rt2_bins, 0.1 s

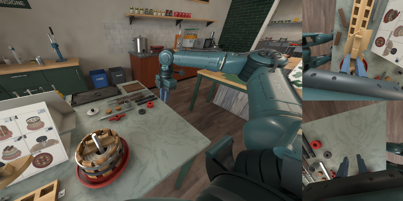R 462 -337 229, -1 0 -100, -100 0 1, 25. L 373 218 259, 0 0 -100, 100 -1 0, 15. Base. Camera 105 -45 528, 71 -42 -57, -51 -86 0

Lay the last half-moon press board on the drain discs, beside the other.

0 128 128 128 128 128 128 196 128 128 128 128 128 128 255 128 115 128
